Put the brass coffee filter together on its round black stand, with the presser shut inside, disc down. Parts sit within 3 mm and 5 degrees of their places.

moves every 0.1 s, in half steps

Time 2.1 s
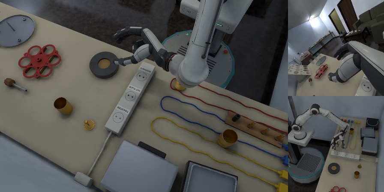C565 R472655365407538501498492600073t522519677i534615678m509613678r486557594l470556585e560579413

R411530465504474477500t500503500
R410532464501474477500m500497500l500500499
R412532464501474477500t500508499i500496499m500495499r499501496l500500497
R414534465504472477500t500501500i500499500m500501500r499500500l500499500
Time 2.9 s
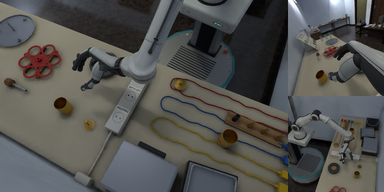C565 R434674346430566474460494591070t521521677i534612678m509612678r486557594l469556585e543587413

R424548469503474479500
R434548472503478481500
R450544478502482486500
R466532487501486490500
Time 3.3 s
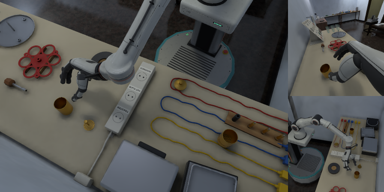C565 R422685340444575466447499585070t521521677i534612678m509612678r486557594l469556585e534595412

R481522494501490493500
R493510499
R500504500498498499500
R502502501
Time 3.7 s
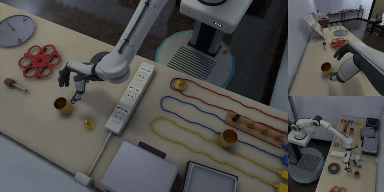C565 R420687339447577464444500583070t521521677i534612678m509612678r486557594l469556585e532597412

hold
hold
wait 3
R503496503
hold
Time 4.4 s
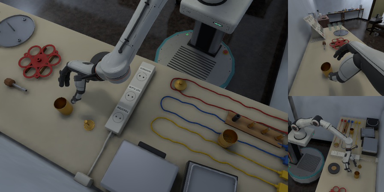C565 R420687339447577464444500583070t521521677i534612678m509612678r486557594l469556585e532597413

hold
hold
R493508496
R484518491
R475534483
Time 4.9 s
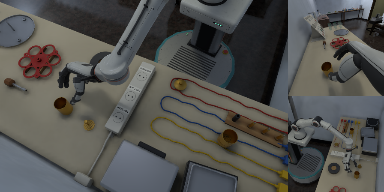C565 R419690338447577464444500583070t521521677i534612678m509612678r486557594l469556585e531600411

R467542477
R466544478
R469538481
R479524487
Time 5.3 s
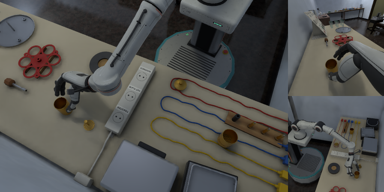C565 R411699333447577464444500583070t521521677i534612678m509612678r486557594l469556585e526616407

R490514494t500503500i500497500m500497500
R497504497t500505500i500495500m500495500
R500500500t500505500i500495500
R500498500t500505500i500495500m500495500
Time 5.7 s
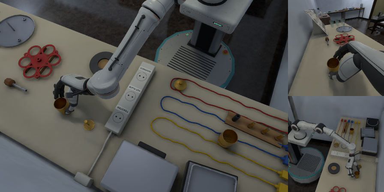C565 R410701332447577464444500583062t522525677i534608678m509608678r486557594l469556585e525620407

Rt500504500i500495500m500495500
Rt500504500i500495500m500495500
Rt500504500i500495500m500495500
Rt500499500i500499500m500495500
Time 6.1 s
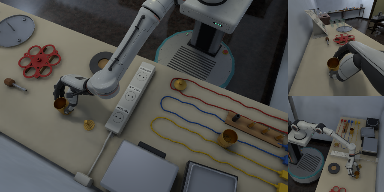C565 R410702332447577464444500583053t522528677i534603678m509602678r486557594l469556585e525620407

Rt500506499i500497499m500498499r500500499l501500499
Rt500513498i499495499m500497499r500500496l501500496
Rt501519497i499493499m500495498
R502496501t501517497m500494498r500500496l501501496
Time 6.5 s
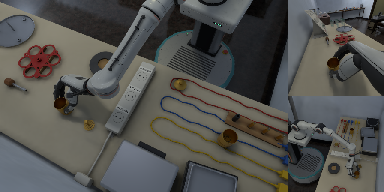C565 R410702332447577464444500583051t522530677i533603678m509602678r486557590l470556581e525620407

R503486505500502500500t501517497i499490498m500492498r500500496l501501496
R509474514500504500500r500500496
R522462530500508500500r500501496l500501497
R535458549500510500500r500501496l500501497
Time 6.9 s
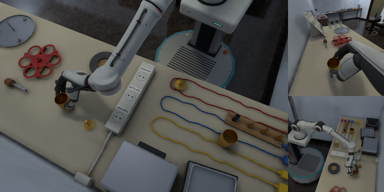C565 R413696336445577466447500585051t521530677i533602678m509601678r486558585l470557577e526614408

R546460563500512500500
R552466577500514500500r499501496l500501497
R555472583501514498500
R557476584501516498500
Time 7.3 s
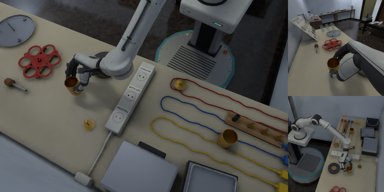C565 R424689353442576471455500589051t521530677i533602678m509601678r486558581l469559573e532594415

R558482582501516498500r500502499l500501499
R560486584501516498500
R558490585501516498500
R557494584501516498500r499502499
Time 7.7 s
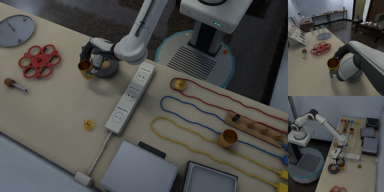C565 R437686371439576477466501594051t521530677i533602678m509601678r486560580l469559573e539580422

R555502583501516498500
R552508574501514498500
R543514561503512497500
R529518543501510498500
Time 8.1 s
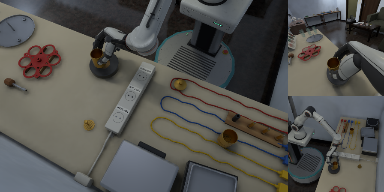C565 R447688386438576483474500597051t521530677i533602678m509601678r485561579l469560572e544573428

R519518530
R511514518501504498500
R506510508501504498500
R503508505
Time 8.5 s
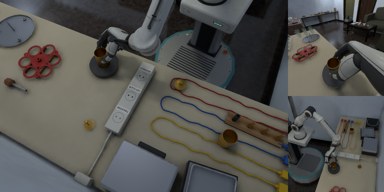C565 R449692389437577485477500597051t521530677i533602678m509601678r485561579l469560572e544573427

R503504503
hold
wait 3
R500500503
R499502502
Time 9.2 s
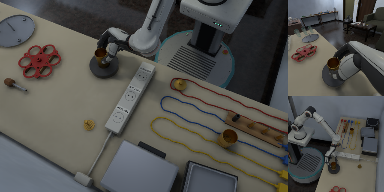C565 R449692389438577485477500597051t521530677i533602678m509601678r485561579l469560572e544574427

R497502500
R497502500
R499502502
R499504502
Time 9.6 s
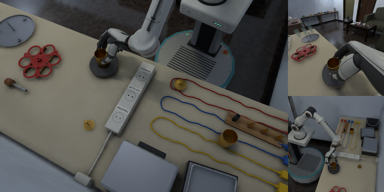C565 R448693389438577485477500597051t521530677i533602678m509601678r485561579l469560572e543574427

R500506500
R502508501
R502508501
R502510504
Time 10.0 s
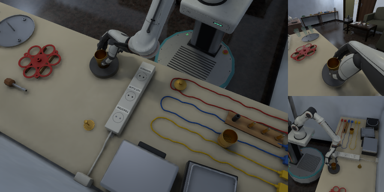C565 R448695389438577485477500597051t521530677i533602678m509601678r485561579l469560572e542575426

R500508503
R502506501
R502508501
R500498503
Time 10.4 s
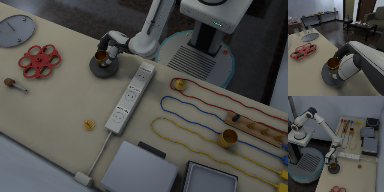C565 R448696389437576485477500597051t522529677i534602678m509601678r485561579l469560572e542576425

hold
hold
R502498501
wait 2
Rt500509499i500495500m500496499
R500496503t501500500i500499500m500499500
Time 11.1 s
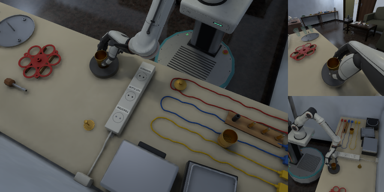C565 R448696389438577485477500597052t522529677i534602678m509601678r485561579l469560572e542576425

R500494503t500499500i500501500m500501500
R502492501t500499500i500502500m500502500
R504484501t500499500i500503500m500503500
R510474504t500498500i500503500m500503500
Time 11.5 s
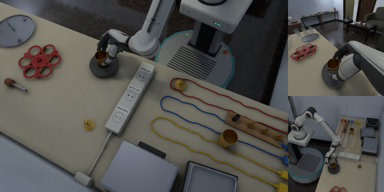C565 R449694389437577485477500597056t522527677i534605678m509604678r485561579l469560572e543575426

R522460506t500493500i500508500m500509500r500497504l501497503
R532450506t499494500r501496505l500498504
R540456508r500497509l501497508
R545472510r500499507l501500505
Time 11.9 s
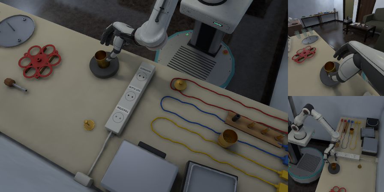C565 R456685391438577485477500597070t521521677i534612678m509612678r486557587l469556579e549569431

R534486506r500499505l501500503
R522494506r500500503l500500502
R510498504r500500503l500500502
R503498503r500500503l500500502
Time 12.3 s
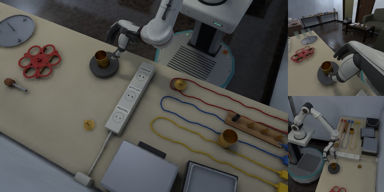C565 R460683391437577485477500597070t521520677i534612678m509612678r486557592l469557582e552566433

Rl501500502
hold
Rl501499501
Rl500499501
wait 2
R512494495500498500500
R525490487500494500500
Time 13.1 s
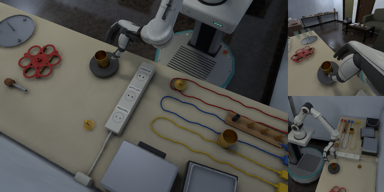C565 R461683391438577485476500597071t521520677i534612678m509612678r486557593l469555584e552566433

R544488474500490500500
R561492463500486500500
R576494455501482498500
R586498450500480497500
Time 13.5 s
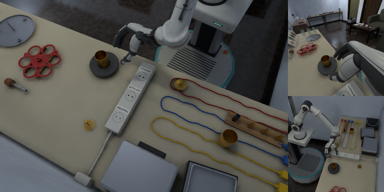C565 R474682383440577479466499594071t521520677i534612678m509612678r486557593l469555584e559564433

R588498447500480497500
R586500447501480498500
R584502449500480497500
R587502446500480497500
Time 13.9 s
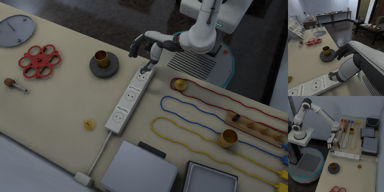C565 R493682370444578471453499588071t521520677i534612678m509612678r486557593l469555584e567563432

R587502446500480497500
R587504446500478497500
R586504447500478497500
R586504447500478497500
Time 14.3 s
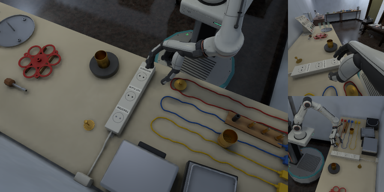C565 R513683358450578463440499580071t521520677i534612678m509612678r486557593l469555584e574563430

R584504446500480497500
R585504444500478497500
R584504446500478497500
R584504449500480497500
